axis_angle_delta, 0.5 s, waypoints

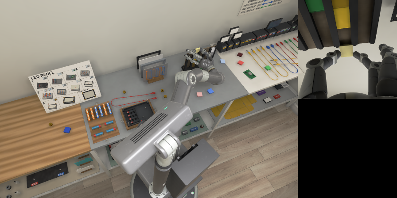R 515 -721 221, 96 -28 7, 26 95 16, 36, tips 0 -32 176, 30 100 174, 0 27 178, -30 109 169. Base. Camera -167 292 1334, 43 -33 -84, -61 -79 0

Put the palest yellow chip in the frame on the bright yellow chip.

position: 0.2 0.0 -0.5; rotation: 0.22 0.98 0.00 1.1; gripper: 2.1; thumb: 0.0 0.5 -0.1; index: 0.0 0.0 0.0; middle: 0.0 -0.7 -0.2; ring: 0.0 0.2 -0.2
base: 0.0 0.0 0.0
